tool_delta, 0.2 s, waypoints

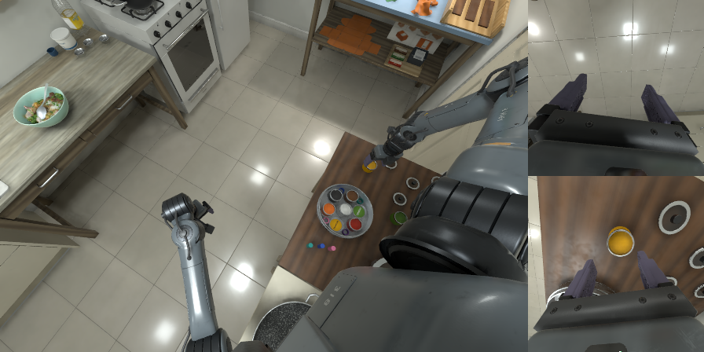R 494 848 393, 0 100 0, 100 0 0, 70. L -240 791 130, 0 100 0, -69 0 -72, 94. Base. Camera 940, 0 93 36, 100 0 0

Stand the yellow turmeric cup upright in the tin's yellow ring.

R515512520499500501499 L500500500 B500500500
